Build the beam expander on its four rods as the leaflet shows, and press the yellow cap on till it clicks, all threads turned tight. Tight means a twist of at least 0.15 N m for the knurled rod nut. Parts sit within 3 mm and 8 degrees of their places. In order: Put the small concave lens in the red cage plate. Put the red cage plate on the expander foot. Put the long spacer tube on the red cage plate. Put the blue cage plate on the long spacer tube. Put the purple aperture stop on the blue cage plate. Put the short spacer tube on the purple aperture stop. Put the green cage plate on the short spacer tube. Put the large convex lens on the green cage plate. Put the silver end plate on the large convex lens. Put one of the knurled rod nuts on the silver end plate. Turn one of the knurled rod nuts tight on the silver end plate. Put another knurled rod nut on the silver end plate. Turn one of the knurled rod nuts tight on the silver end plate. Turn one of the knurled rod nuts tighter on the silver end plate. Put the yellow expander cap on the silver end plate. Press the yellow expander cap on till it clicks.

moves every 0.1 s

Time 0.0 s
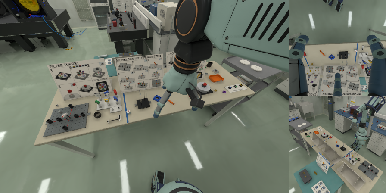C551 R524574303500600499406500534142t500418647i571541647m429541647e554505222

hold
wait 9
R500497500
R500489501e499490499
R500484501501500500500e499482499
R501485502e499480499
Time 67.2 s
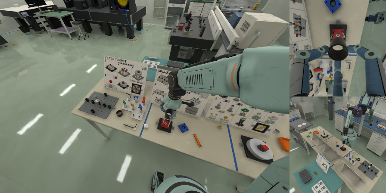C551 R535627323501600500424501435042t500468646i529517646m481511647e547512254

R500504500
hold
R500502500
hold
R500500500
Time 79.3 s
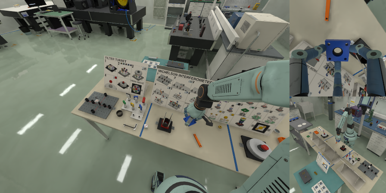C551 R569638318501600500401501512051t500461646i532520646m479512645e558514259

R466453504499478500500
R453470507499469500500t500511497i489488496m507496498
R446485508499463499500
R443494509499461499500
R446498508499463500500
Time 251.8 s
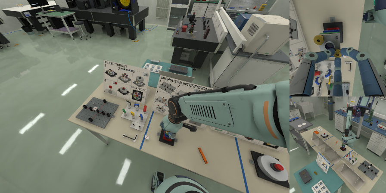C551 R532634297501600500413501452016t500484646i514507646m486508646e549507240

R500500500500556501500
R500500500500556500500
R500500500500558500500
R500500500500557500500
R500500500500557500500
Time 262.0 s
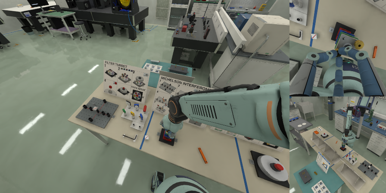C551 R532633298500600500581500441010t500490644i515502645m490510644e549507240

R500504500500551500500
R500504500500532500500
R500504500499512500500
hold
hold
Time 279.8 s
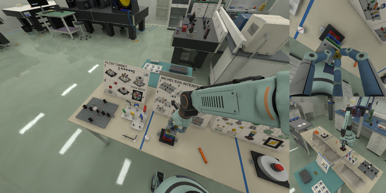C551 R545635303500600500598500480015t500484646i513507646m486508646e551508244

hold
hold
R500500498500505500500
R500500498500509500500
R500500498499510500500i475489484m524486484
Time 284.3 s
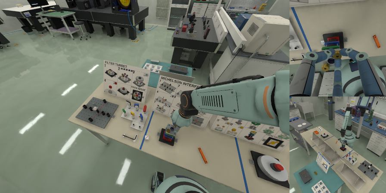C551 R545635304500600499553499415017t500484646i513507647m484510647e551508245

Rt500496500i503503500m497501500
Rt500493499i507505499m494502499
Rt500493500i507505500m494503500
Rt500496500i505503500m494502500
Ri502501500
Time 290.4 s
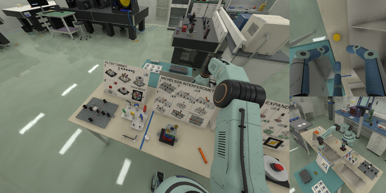C551 R605648382500600500411500455048t500468646i528516646m472516647e578565302

R507551500
R504539500
R502526500
R500513500
hold
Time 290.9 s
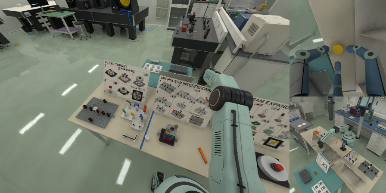C551 R607667382500600500411500455048t500468646i528516646m472516647e580574305

R500500500
hold
R500501500
R500507499
R501513499
R501513499
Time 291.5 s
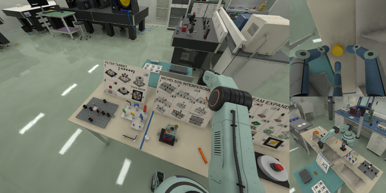C551 R607670382500600500411500455048t500468646i528516646m472516647e580576305

R500509500
R500505500
hold
hold
R500500500t500504500i496498500m505497500
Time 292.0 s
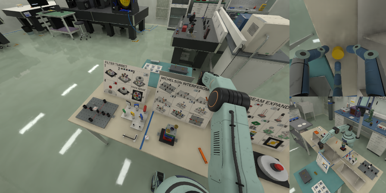C551 R607672382500600500411500455048t500468646i528516646m472516647e580577305

hold
Rt500504500i496498500m505497500
Rt500504500i496498500m505497500
Rt500504500i496498500m505497500
Rt500504501i496498501m505497500
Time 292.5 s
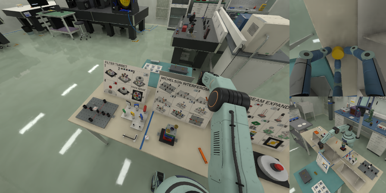C551 R607672382500600500411500455032t500475646i522513646m480512647e580577305

Rt500504500i496498500m505497499
Rt500504500i496497500m505497500
Rt500505500i495497500m502499500
Rt500503499i496497498m504498498
Rt500506497i492495495m508495495
Rt500508496i488493494m512493494
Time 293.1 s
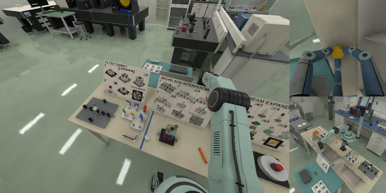C551 R607672382500600500411500455026t500478647i519511647m484510646e580577305

Rm510494494
Ri489494495m510494495
hold
hold
R499484500
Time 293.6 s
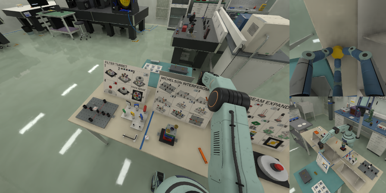C551 R607672382500600500411500455025t500478646i519511646m484509646e580577305

R497467500
R495452500
R494445500
R495441501
R496440500
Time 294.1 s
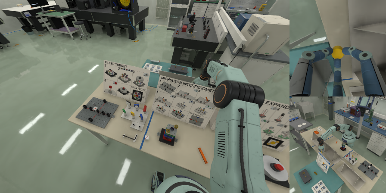C551 R605647382500600501411501455025t500478646i519511646m484509646e577564302

R497440497
R500441494
R503442491
R503441489
R498445482499502501500
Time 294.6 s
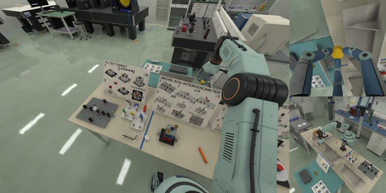C551 R605615379500600501411501455025t500478646i519511646m484509646e576552296

R490452475499504500500
R478467466500506500500
R467482458500509500500
R461491454500510500500
R461493455500510500500
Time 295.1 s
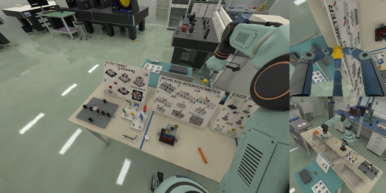C551 R592599360501600501406501467025t500478646i518511646m484509646e567526277

R460494455499510500500
R461494455499511500500
R461494455499511501500
R460494454500510501500
R461494455500510501500
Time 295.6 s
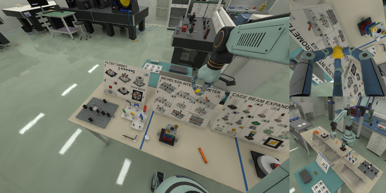C551 R570596335501600502401501486025t500478646i518511646m484509646e556511251

R461494456499510501500
R461494456499510500500
R461496456499510500500
R465505457499509501500
R470519460499508501500
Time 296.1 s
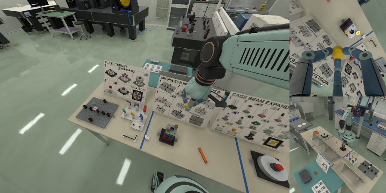C551 R549594311502600501400502505025t500478646i518511646m484509646e552505228

R478536468
R486548478t500509496m509494496
R489555487
R489554495500500501500
R490543500
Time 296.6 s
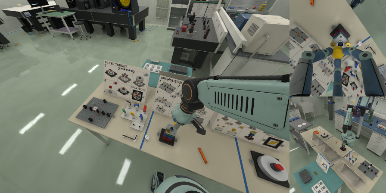C551 R540619300502600501400502509025t500479646i518511646m483509646e552505230

R492529502
R495514502
hold
R500500500
hold
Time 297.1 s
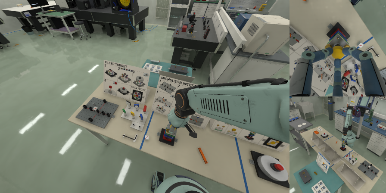C551 R538627301501600501400501509025t500479646i518511646m483509646e550506236

R500501500
R500507500
R501512500500500501500
R501509500
hold
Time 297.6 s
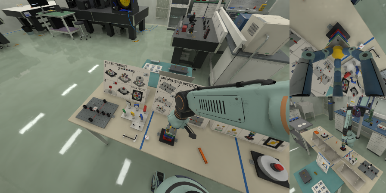C551 R538631301500600501400500509025t500479646i518511646m483509646e550507239

R500500500
hold
hold
R499501500
R499503500
hold
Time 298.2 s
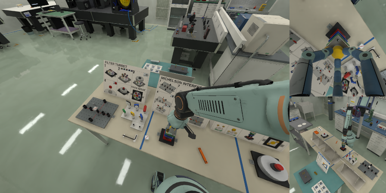C551 R538631301500600501400500509025t500479646i518511646m483509646e550507239

hold
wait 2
R500501500
R500502500
R500502500
hold
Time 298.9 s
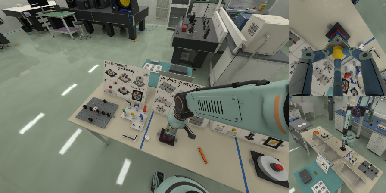C551 R538632301500600501400500509025t500479646i518511646m483509646e550507240

Ri491493495m510495495
hold
hold
Rt500504498i495496498m505497498
Rt500501500i499500500m499500500
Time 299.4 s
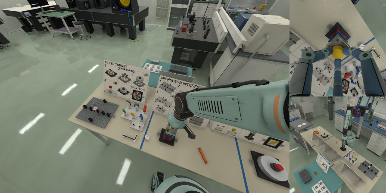C551 R538632301500600501400500509025t500478646i518511646m484510646e550507240

Rt500498500i502501500m498501500
Rt500496500i504503500m497502500
Rt500496500i504503500m497502500
hold
Rt500499500i503502501m498501500
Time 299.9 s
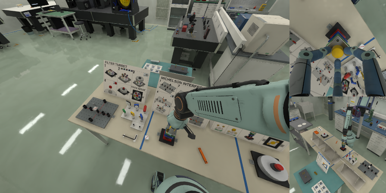C551 R538632301500600501400500509035t500473646i522513646m479512647e550507240

hold
hold
Ri503501501
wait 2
R500496500499500500500
R500492500t500505500i497497501m505497500
R500494500t500512500i490494500m510494500
Rt500512500i489493499
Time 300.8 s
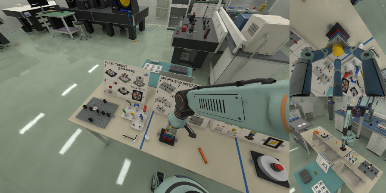C551 R538630301500600500400500509027t500479647i520512647m482510647e550507239

Rt500505500i494497499m505498500
Rt500504500i495497500m503499500
Rt500503499i496498498m505498498
Rt500502500i498499500m501499500
Rt500503499i496498498m504497498
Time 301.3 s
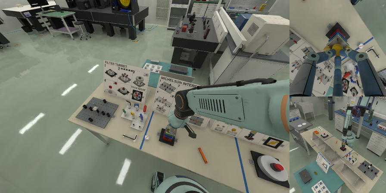C551 R538630301500600500400500509007t500488646i510506646m491505646e550507239

Rt500499501i501501501m499500501
R501501499t500499501i500500501
R501503499
R501504499m499501500
R500504500
R500505500
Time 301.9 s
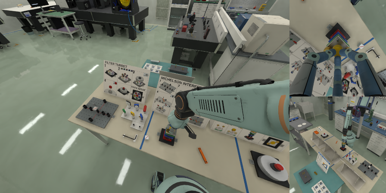C551 R538631300500600500400500509009t500487647i511507647m489506646e550507239

R500507500t500500499
R500507500
R500509500
Rt500501500i501500501m499501501
Rt500502499i498499499m502499499
Rt500505498i494496497m506497497
Rt500508497i490494495m510494495
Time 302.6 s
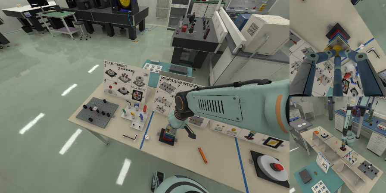C551 R539632301501600500400501509004t500488645i508505644m492505644e550507240

Rt500507497
Rm506497497
R497504500
R497494500
R497481500
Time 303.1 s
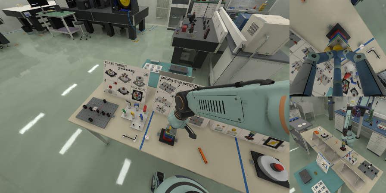C551 R539629300501600500400501509000t500491644i506503643m494502643e550507239

R499468500t500498500i501502499m499502499
R501463499t500487502i512508502m488508502
R501462500t500480502i519512503m481512503
R500463500t500483502i517510503m482511503
R499470500
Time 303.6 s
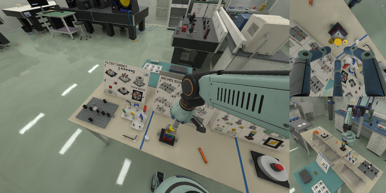C551 R538610300500600501400500509039t500471646i523513646m476514646e552505226

R500478500
R500489500
R500496500
hold
hold
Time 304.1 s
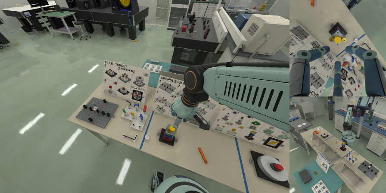C551 R538606300500600500400500509044t500470647i526515646m473516646e553505223

hold
hold
hold
hold
hold
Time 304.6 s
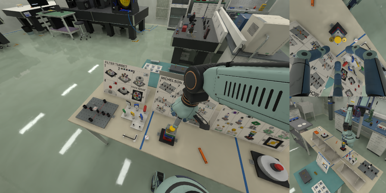C551 R538606300500600500400500509044t500470647i526515646m473516646e553505223

done
